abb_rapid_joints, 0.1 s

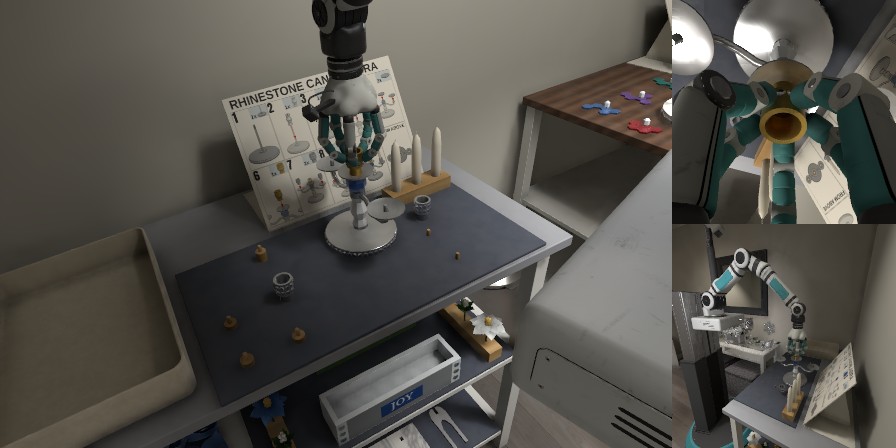R joints 10 45 90 0 45 37, 648 -98 1042, 0 0 -100, 69 -72 0, 30, tips 0 -23 146, 21 -7 146, 14 18 146, -14 19 146, -23 -7 146. Torso joints 859. Base. Camera 85 414 1437, 63 -50 -59, -68 -73 -10
MoveAbsJ [9.6,44.8,89.6,-0.1,45.4,36.6], vmax, fine, tool0;
g_MoveTo 30.2;
Set_thumb [0.0,-22.8,146.5];
Set_index [20.7,-6.7,146.0];
Set_middle [13.6,18.1,146.2];
Set_ring [-14.1,19.3,146.4];
Set_little [-22.5,-7.2,145.9];
Set_torso [859.0];
Set_base [0.0,0.0,0.0];

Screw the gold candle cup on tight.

MoveAbsJ [9.7,44.8,89.6,-0.2,45.4,56.6], vmax, fine, tool0;
g_MoveTo 15.3;
Set_thumb [0.0,-11.9,141.7];
Set_index [8.6,-0.7,140.0];
Set_middle [2.8,8.0,139.2];
Set_ring [-7.1,6.4,139.4];
Set_little [-8.6,-6.0,139.9];
Set_base [-0.2,-0.2,0.0];
